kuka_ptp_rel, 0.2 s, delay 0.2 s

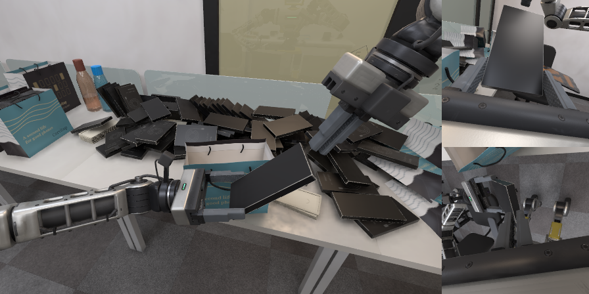R joints 83 29 -54 94 -79 102 -122, 434 -57 336, -7 43 -90, 16 -89 -43, 6. L joints 37 55 -64 105 -3 39 -120, 413 65 209, 18 -97 14, -98 -18 0, 86. Torso joints 386. Camera 125 23 526, 79 22 -58, 26 -96 0

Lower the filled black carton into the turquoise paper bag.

R: GRIP(8.0)
L: PTP_REL {A1 -1.82, A2 4.95, A3 1.71, A4 4.24, A5 1.10, A6 0.69, A7 -0.39}
L: GRIP(81.5)
